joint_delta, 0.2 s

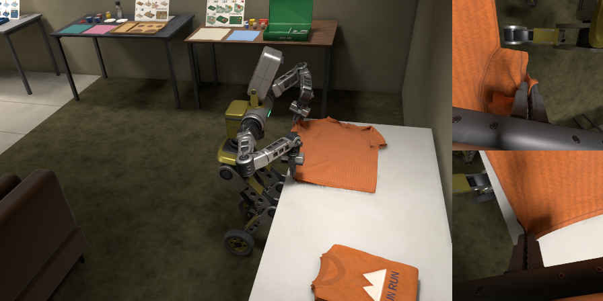R joints 112 80 -105 136 98 -92 -32, 297 -284 839, 1 0 -100, 100 -3 1, 3. L joints 112 54 -101 136 122 -92 -23, 227 184 865, -32 6 -94, -92 21 33, 4. Torso joints 258. Base. Camera 564 -1893 2133, -30 77 -57, 95 30 -9

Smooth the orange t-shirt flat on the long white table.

R504514506508510488480502 L505515500504538486534496
